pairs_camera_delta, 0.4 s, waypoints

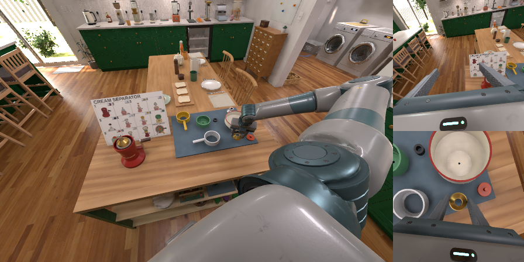R 265 27 845, 7 42 90, 97 19 -17, 57. L -559 -38 174, -31 -30 90, 94 -23 25, 128. Base. Head -36 48. Camera 722, 0 -67 -75

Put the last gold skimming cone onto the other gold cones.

R: position x=-136 y=-47 z=-91 rotation rx=-0.1 ry=-10.3 rz=-11.5 grip=-10 | L: position x=-1 y=+0 z=+0 rotation rx=+0.0 ry=+0.0 rz=+0.0 | head pan=+0.1 tilt=-0.1
